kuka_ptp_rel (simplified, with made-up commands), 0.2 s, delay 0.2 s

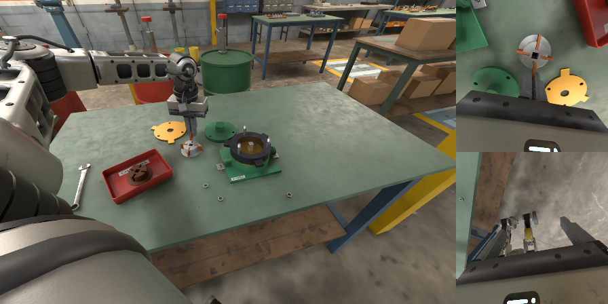R joints 118 58 -95 122 -67 98 -115, 342 -215 1067, 0 0 -100, 0 -100 0, 110. L joints 100 68 -110 87 -86 80 -137, 453 424 901, -1 0 -100, -43 90 0, 4. Torso joints 392. Base. Head 34 43. Camera 109 46 1271, 61 41 -68, 56 -83 0

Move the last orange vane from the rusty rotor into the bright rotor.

L: PTP_REL {A1 -0.02, A2 0.08, A3 0.01, A4 -0.01, A5 -0.02, A6 0.00, A7 -0.09}
L: GRIP(0.0)
